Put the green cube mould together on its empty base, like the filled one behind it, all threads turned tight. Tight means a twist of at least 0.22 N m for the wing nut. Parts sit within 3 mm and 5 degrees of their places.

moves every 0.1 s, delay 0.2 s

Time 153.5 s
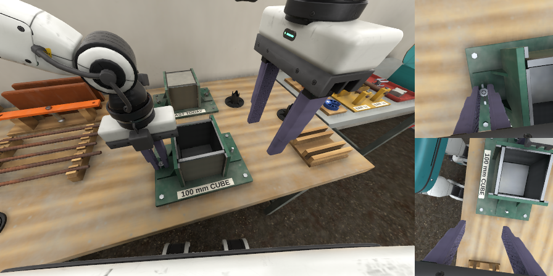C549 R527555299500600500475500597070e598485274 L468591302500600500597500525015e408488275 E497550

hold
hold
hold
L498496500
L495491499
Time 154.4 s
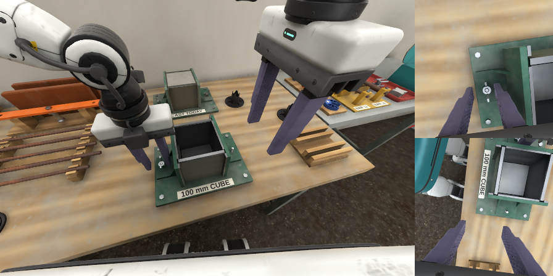C549 R527555299500600500475500597070e598485274 L467589301500600500597500525040e406487273 E497550

L482500498e478512495
L480501509e481515498
L484501519e486517504
L493500524e495515511
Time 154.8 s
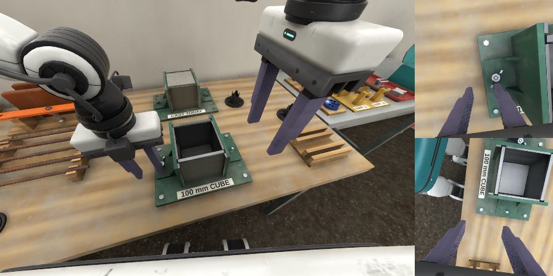C549 R527555299500600500475500597070e598485274 L462589296501600501597499525041e399489269 E497550

L500500526
L510501520
L517501507
L520500496
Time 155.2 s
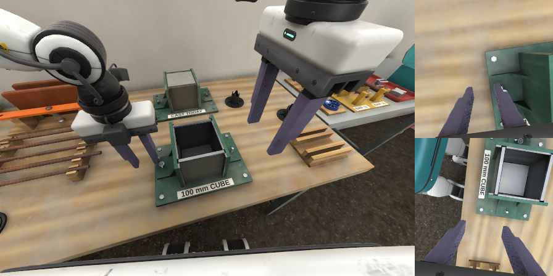C549 R527555299500600500475500597070e598485274 L459589304501600499597500525040e396495272 E497550

L517500485
L510500476
L501500474
L491500479
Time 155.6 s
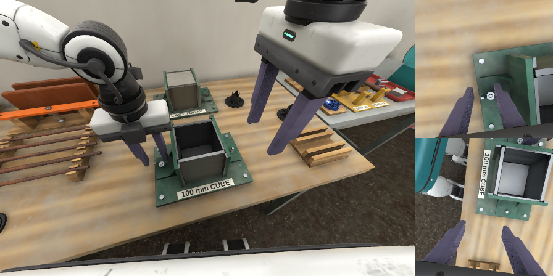C549 R527556299500600500475500597070e598485274 L465589303500600500597500526040e402493275 E497550

L484500490
L480501502
L481501513
L488501522
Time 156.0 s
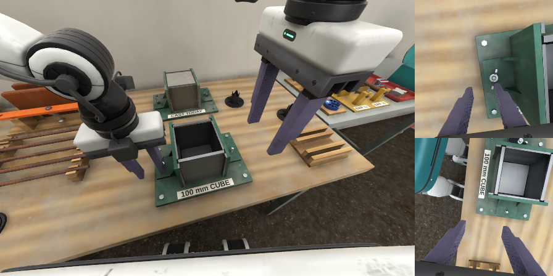C549 R527555299500600500475500597070e598485274 L463589295501600501597499525041e397492271 E497550

L497500526e507501508
L505500525
L514501513
L519500501
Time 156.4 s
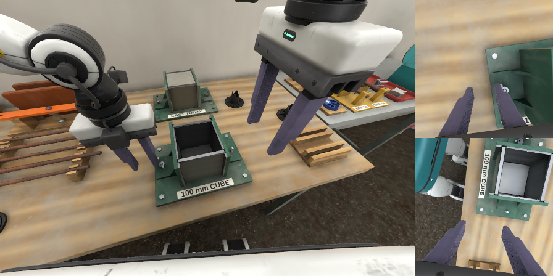C549 R527555299500600500475500597070e598485274 L458589303501600500597499525040e395495272 E497550

L519500490
L515500479
L506500475
L496500476
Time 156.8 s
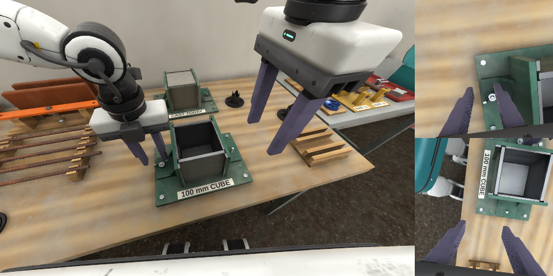C549 R527556299500600500475500597070e598485274 L465590304500600500597500526040e401493276 E497550

L487500485
L481501495499500500500
L480501507
L482502517
